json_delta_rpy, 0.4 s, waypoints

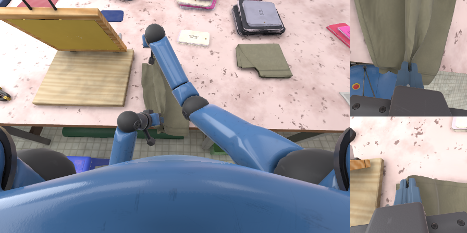R 737 120 178, 65 20 -73, 15 -98 -13, 3. L 354 71 74, 37 -39 -84, 1 -91 42, 4. Base. Head 0 66. Camera 90 0 714, 41 0 -91, 0 -100 0

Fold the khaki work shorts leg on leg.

{"right": {"position": {"x": 1.5, "y": 29.4, "z": -41.2}, "rotation": {"roll": 2.7, "pitch": -0.6, "yaw": 1.7}, "grip": 0.06}, "left": {"position": {"x": -2.8, "y": 8.8, "z": -10.4}, "rotation": {"roll": -4.6, "pitch": 4.5, "yaw": 2.7}}, "base": {"forward": 0.0, "left": 0.2, "turn_left": 0.0}}
